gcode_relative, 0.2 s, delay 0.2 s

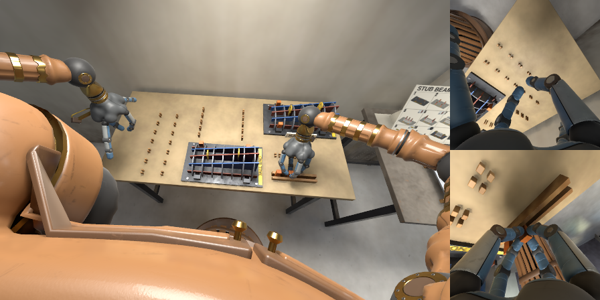R 492 -186 57, -46 -9 -88, -87 -18 47, 17, tips 0 -16 180, 19 0 180, 0 20 180, -20 1 179. L 408 570 216, 0 0 -100, -21 98 0, 13, tips 0 17 179, 146 0 158, 0 -16 178, -146 0 157. Base. Head 17 62. Camera 98 21 867, 45 14 -88, 29 -96 0

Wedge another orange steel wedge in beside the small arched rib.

T1 G91 G1 X0.0 Y0.0 Z0.0 A0.0 B0.0 C0.0 S0.1
T1 M100 (thumb) 0.0 18.7 -13.1
T1 M100 (index) -26.6 0.4 -20.4
T1 M100 (middle) 0.1 -26.4 -21.0
T1 M100 (ring) 25.4 1.2 -19.7
T2 G91 G1 X0.0 Y0.0 Z0.0 A0.0 B0.0 C0.0 S13.3
